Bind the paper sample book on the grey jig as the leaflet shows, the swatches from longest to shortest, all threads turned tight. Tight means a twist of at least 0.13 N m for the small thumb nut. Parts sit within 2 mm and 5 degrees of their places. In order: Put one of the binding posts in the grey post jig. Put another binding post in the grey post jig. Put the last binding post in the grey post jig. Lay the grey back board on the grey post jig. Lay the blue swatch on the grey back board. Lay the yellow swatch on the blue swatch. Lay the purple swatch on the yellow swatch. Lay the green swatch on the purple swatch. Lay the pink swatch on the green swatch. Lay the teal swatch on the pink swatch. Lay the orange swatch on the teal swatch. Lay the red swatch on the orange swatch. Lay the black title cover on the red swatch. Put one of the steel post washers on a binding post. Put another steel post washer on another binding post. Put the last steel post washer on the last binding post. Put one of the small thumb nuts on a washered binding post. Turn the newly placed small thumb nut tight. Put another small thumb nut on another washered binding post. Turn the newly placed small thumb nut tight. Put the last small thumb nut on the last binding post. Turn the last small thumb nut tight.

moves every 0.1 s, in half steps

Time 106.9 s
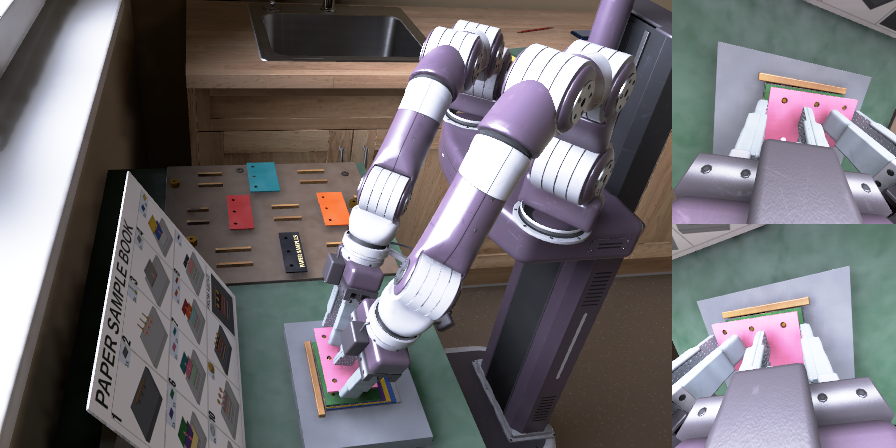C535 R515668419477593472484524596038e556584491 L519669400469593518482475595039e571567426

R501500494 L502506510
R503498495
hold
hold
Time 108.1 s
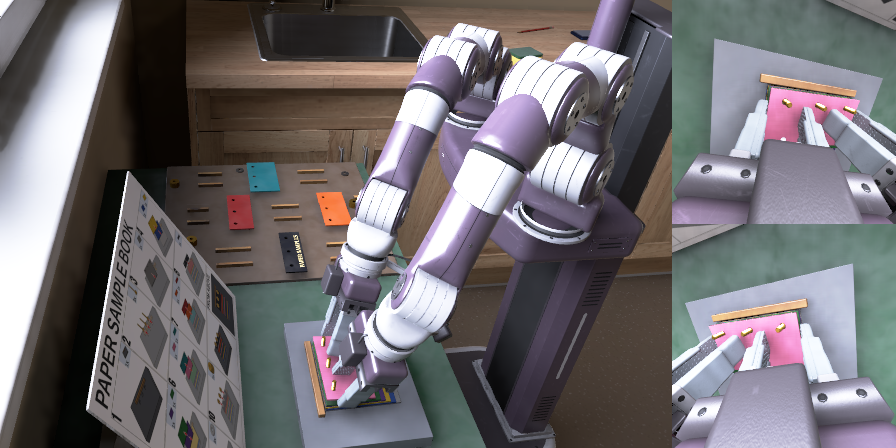C535 R515673419477593472483525596038e556587490 L519674400469593518483476595038e570570425

hold
R501494498 L501500507
R500494500 L503500504
R500494504498500499500 L503500499
R500492509 L505496496
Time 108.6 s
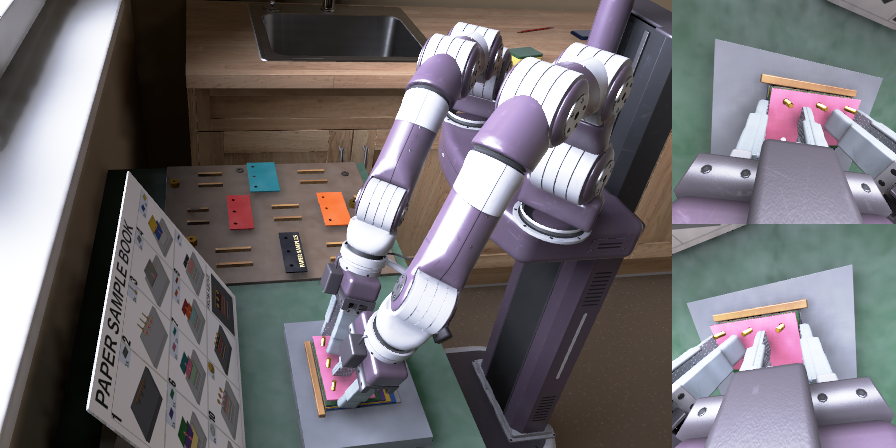C535 R515673419477593471483525595037e555587491 L519675400469593519483475595037e570570424

R501482512 L505482494
R499468511 L502468496
R498454517 L500454509
R493448530 L496448525
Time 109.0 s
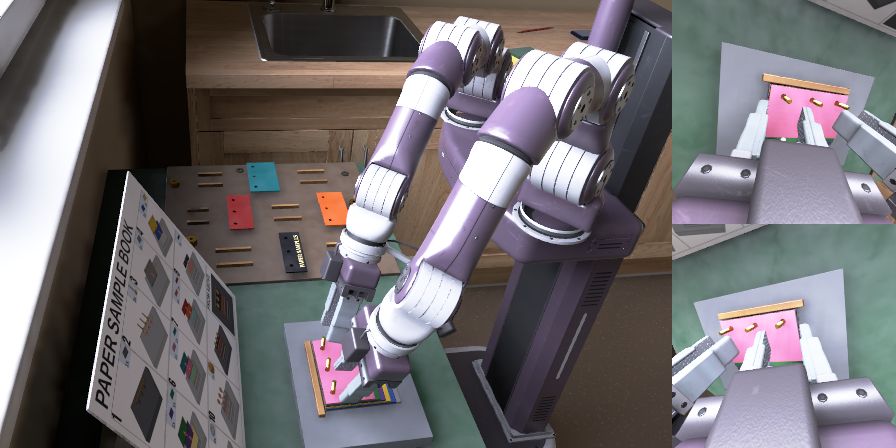C535 R514667421477593471483526595037e556581493 L520669399469593520483474595037e571567426

R487462556499500497500 L486460549
R479482579 L478482577501502498500
R473498596501498498500 L473498596
R472506607502498496500 L470504606
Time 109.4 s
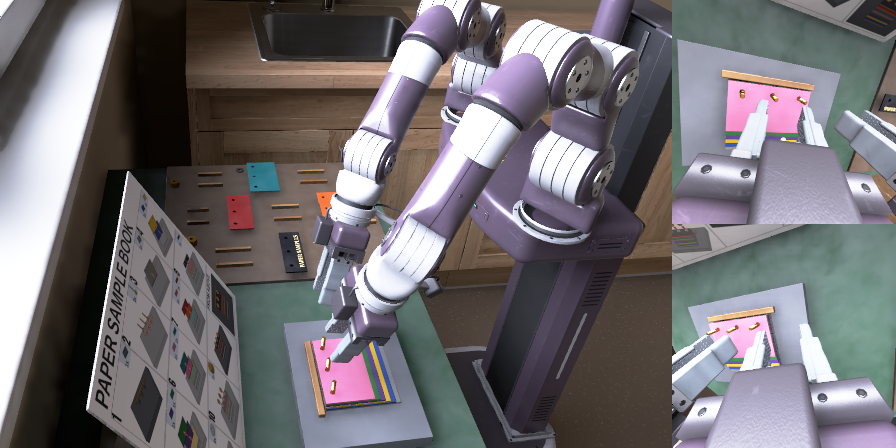C535 R510662437478593470483526595037e553570502 L515664414470593519483475595037e571561435

R473508610502500496500 L470506606503500499500
R471508609502500496500 L470506606
R471508609 L471506609
R471510609502500496500 L471506609
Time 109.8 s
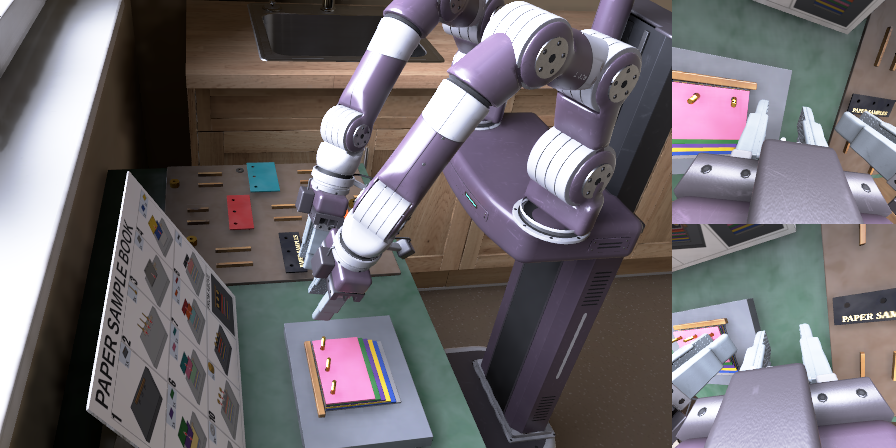C535 R504664459481594470483527595037e549563514 L509666436471593520483474595037e567560445

R471510609 L469506608503502499500
R471508609504500497500 L470506606
R472508611504500497500 L469506608
R472510611502500496500 L470506611
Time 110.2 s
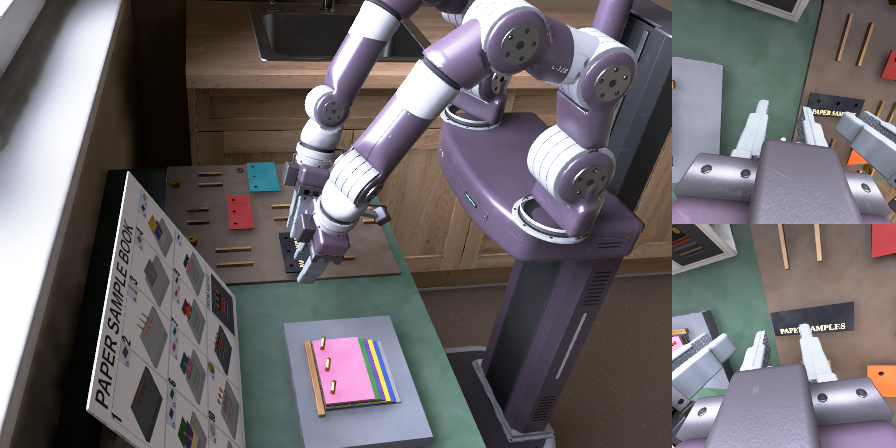C535 R497666482483594471483526595037e545560526 L502668459472594520483474595037e562560456

R471510609502500496500 L471506609501500498500
R472510607 L470506606
R472510607502498496500 L468506605
R471510609 L468506610502502501500
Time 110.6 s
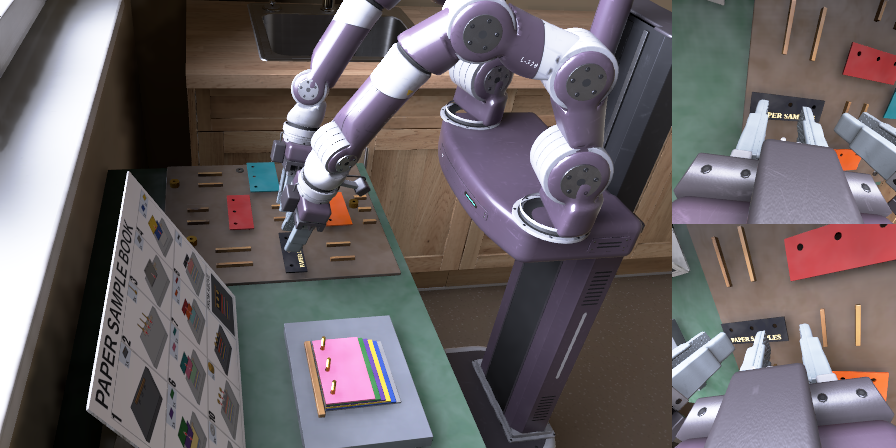C535 R491668505485595471483527595037e540560538 L496670481473594520483475595037e556562467

R471510609502500496500 L469506608
R472508607 L470506606503502499500
R471510609504500497500 L469506608
R471510609 L469506608
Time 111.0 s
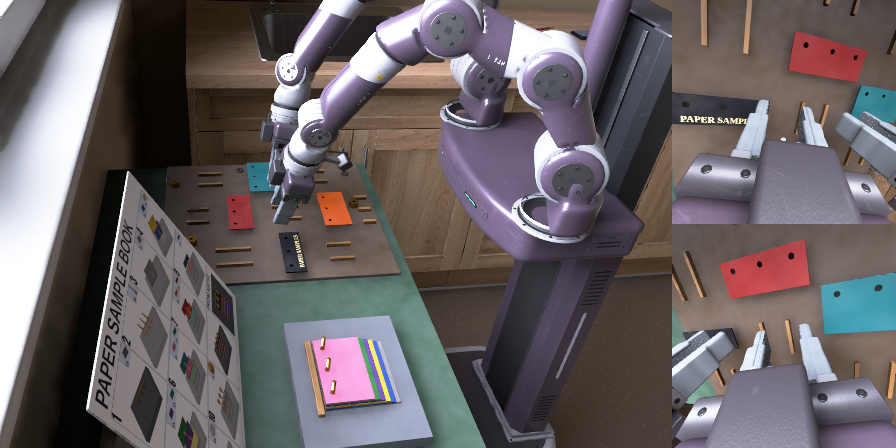C535 R484670528487595471483526595037e536562551 L489672504474594520483475595037e550566480

R470510606502500496500 L467508607
R471510604 L468508605503500499500
R472508603 L470506602
R473508596503498499500 L474504594
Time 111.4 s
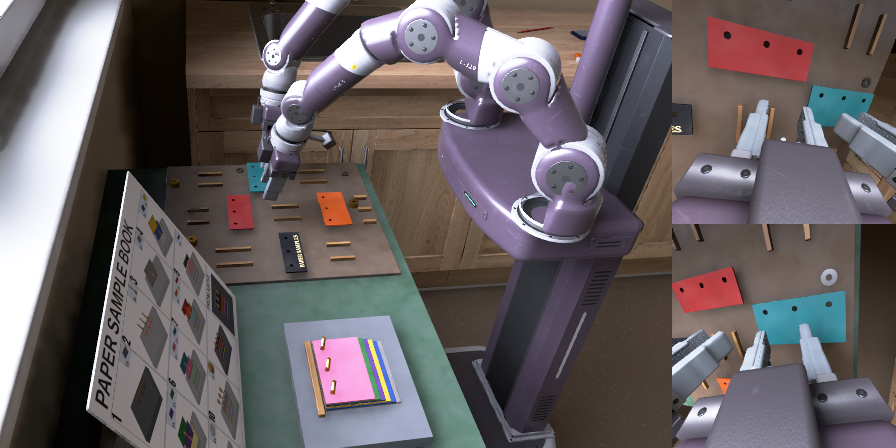C535 R478672551489595471484527595037e531566563 L482673526475595520483475595037e545574492

R481506571 L481504571
R488504545503500499500 L489502544
R496500521 L494500520
hold
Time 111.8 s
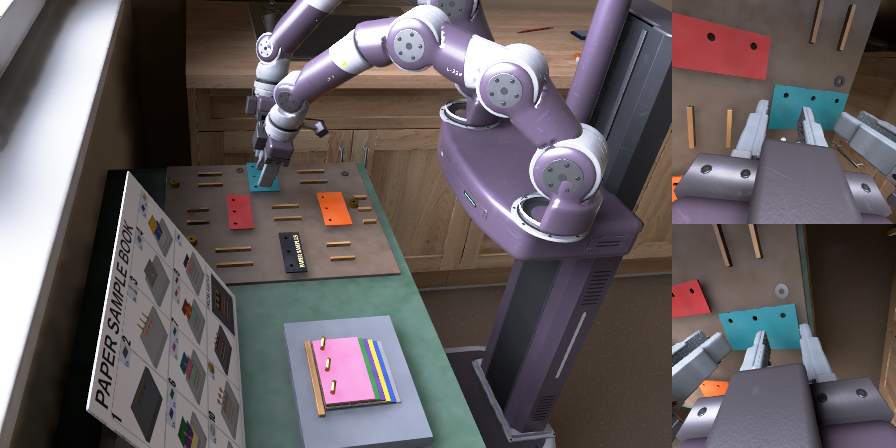C535 R475674562490595472483526595037e529570569 L479674538475595521483475595037e544579498

hold
hold
hold
hold
L502498496
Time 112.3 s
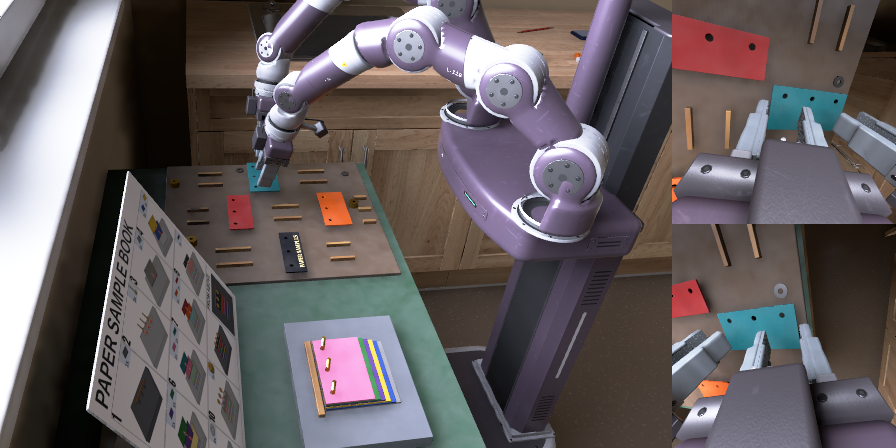C535 R475674562490596472483526595037e529570569 L479674538475594521483474595037e544579498

hold
hold
hold
R501504498 L502504501501500498500
R502512496 L501512503
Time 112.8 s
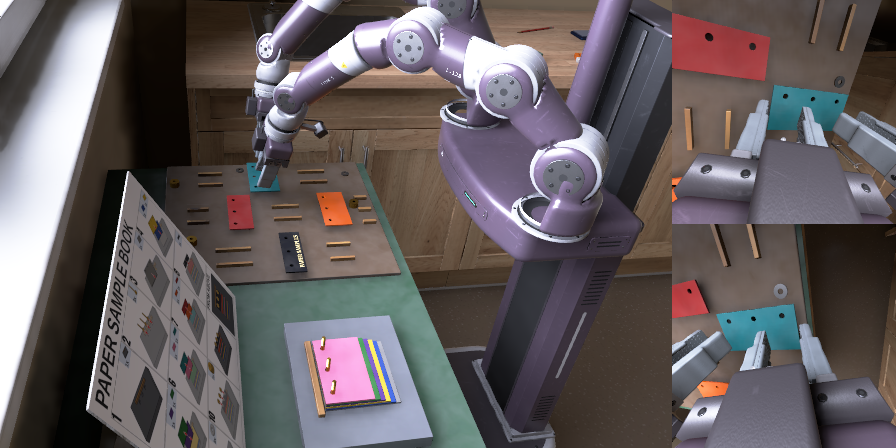C535 R475675562490596472483526595037e529570569 L479675538475595521483474595037e544580498

R501522494498498499500 L500522504501500498500
R502526492 L501528507
R502522492 L501524507
R504514493 L502516505
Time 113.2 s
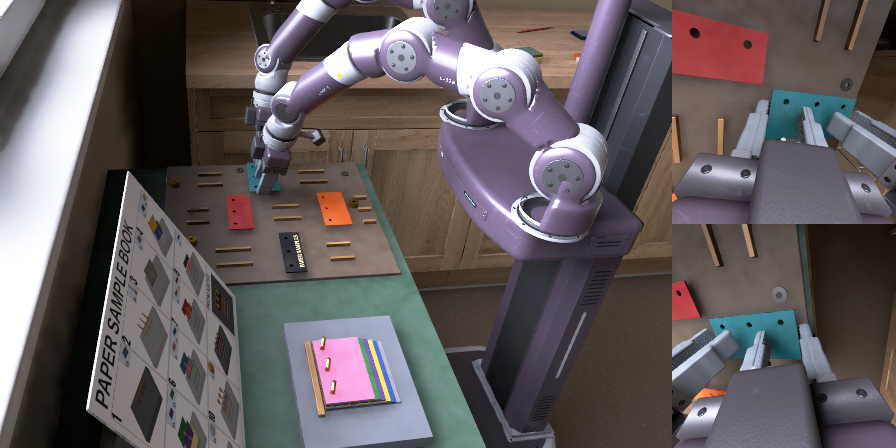C535 R475680561491595471483527595037e526574569 L479681539476595522483474595037e542584499

R504508493 L503506504
R504502493 L503502504
R503498495 L501500503
R503498495 L501498503
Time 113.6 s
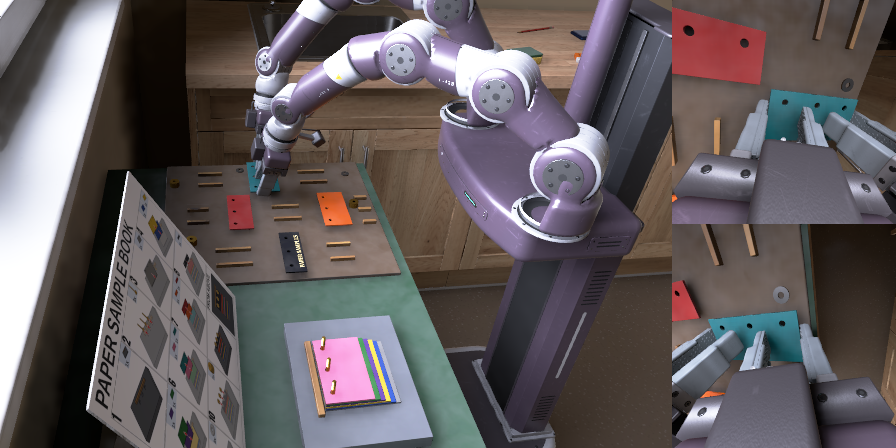C535 R475681560491595472483526595037e526574568 L479682540476595521483474595038e542586500

R503496495 L501494503
R503490495 L501490503
R506478489 L504476497
R510466480 L508464488
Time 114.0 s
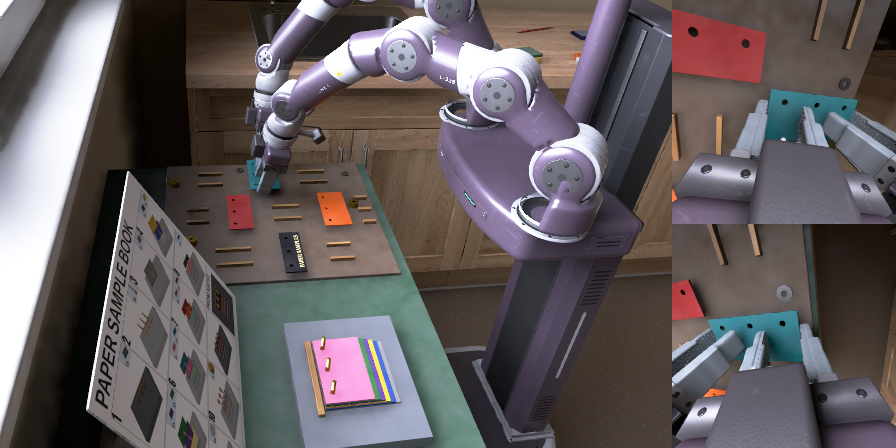C535 R475678559491596472483526595038e527573568 L479679539476595521483475595038e542584499

R518466456 L517464464
R530474430 L528474438
R536482408 L534480416
R542486398 L540486406
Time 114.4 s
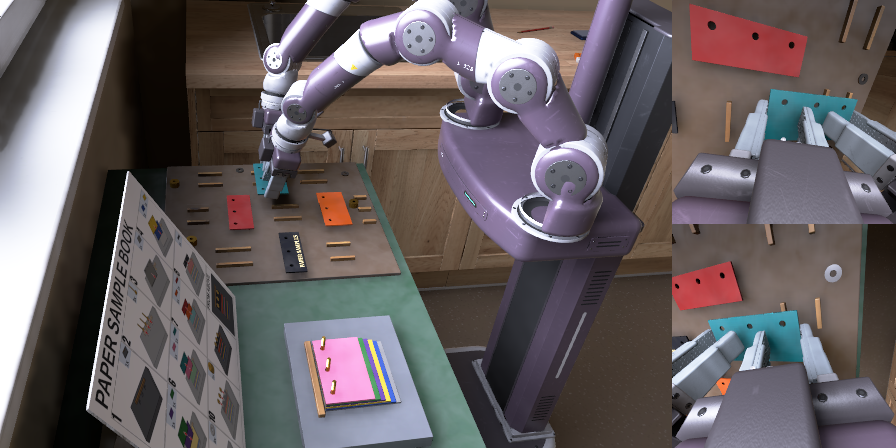C535 R481673545490596473483526595038e531566561 L485674525476595522483474595038e546574492

R543488394 L542490402
R543490394498500499500 L542492402
R543490394 L542492402
R544490392 L542490402
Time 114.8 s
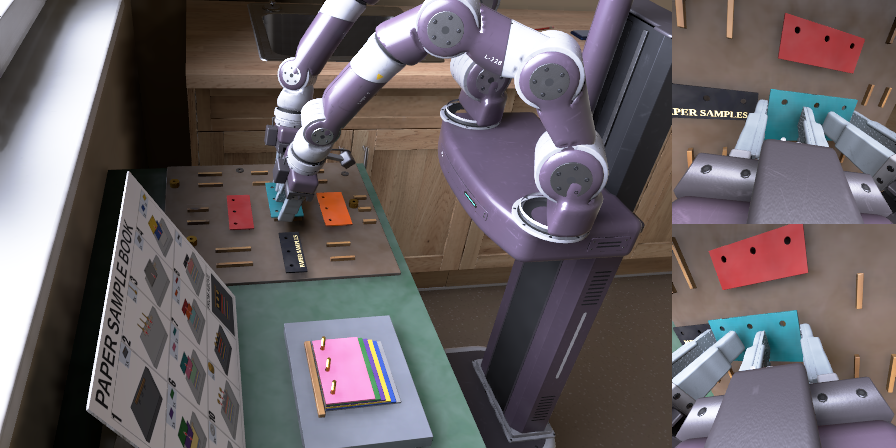C535 R489672523490596473483525595038e536562549 L493673503476595522483474595038e550566480

R545490391 L542490400
R545490391 L543492399
R544488392 L544492401
R543488394 L543492403
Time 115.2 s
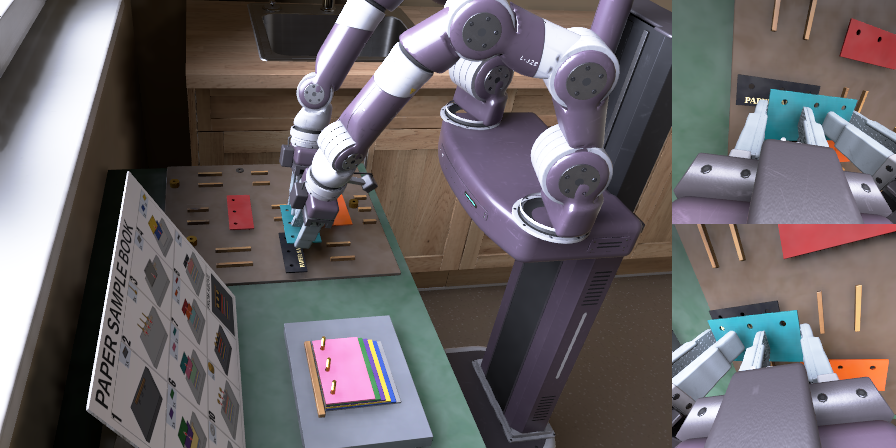C535 R498670501490596473483525595038e542560536 L502671481476594522483473595038e557561468

R542490393 L542492402
R542490393 L542494405498500499500
R542488393 L541494404
R542488393 L542492405
